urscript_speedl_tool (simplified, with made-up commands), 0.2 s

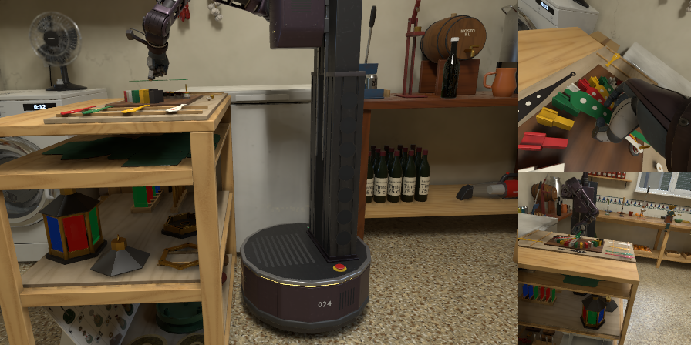R -359 35 1286, -21 98 -2, -11 0 99, 13, tips 14 20 90, 15 55 91, 5 37 58, -8 35 51, -18 34 47. Base. Camera 944, -1 27 96, 100 2 0

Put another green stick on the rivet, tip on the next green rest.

speedl(in_tool([0.000, 0.000, 0.000, 0.00, 0.00, 0.00]), a=5)
rq_move(222)
set_thumb([0.000, 0.000, 0.000])
set_index([0.000, 0.000, 0.000])
set_middle([0.000, 0.000, 0.000])
set_ring([0.000, 0.000, 0.000])
set_little([0.000, 0.000, 0.000])
set_base([0.000, 0.000, 0.00])
